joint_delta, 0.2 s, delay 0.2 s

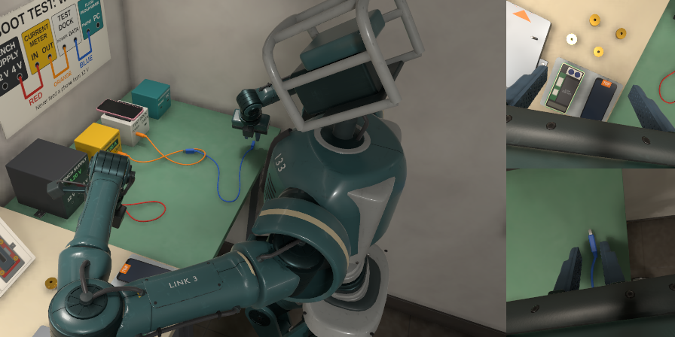R joints 39 83 -64 120 50 -87 126, 331 -466 57, 4 -45 -89, -99 -11 1, 26. L joints 102 51 -98 118 -99 84 -101, 454 200 213, 28 6 -96, 20 -98 0, 110. Torso joints 406. Base. Camera -5 700 970, 20 -73 -65, -94 -33 8

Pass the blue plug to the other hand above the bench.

R474480482474466532510500 L500500500502500500502500 B500500500
